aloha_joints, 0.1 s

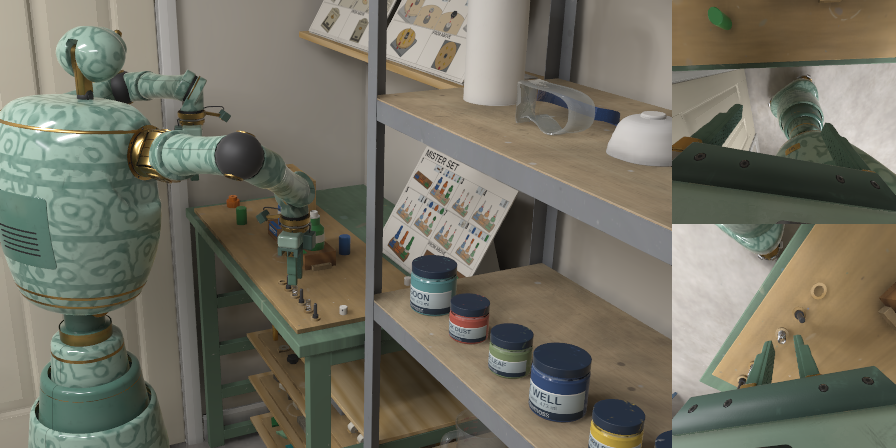R joints 65 119 -88 133 -115 69 70, 212 -481 63, 1 2 -100, 96 29 2, 28. L joints 107 -4 -81 99 141 -119 95, 327 -94 231, 0 0 -100, -76 -64 0, 110. Torso joints 320. Base. Camera -1301 -1531 873, 80 49 -35, 53 -85 0
[1.866, -0.076, -1.420, 1.734, 2.453, -2.070, 1.661, 1.00, 1.133, 2.076, -1.530, 2.328, -2.013, 1.208, 1.226, 0.25, 0.320, 0.000, 0.000, 0.000]

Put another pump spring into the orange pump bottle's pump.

[1.866, -0.076, -1.420, 1.733, 2.454, -2.070, 1.661, 1.00, 1.153, 2.053, -1.588, 2.315, -2.047, 1.183, 1.240, 0.25, 0.320, 0.000, 0.000, 0.000]
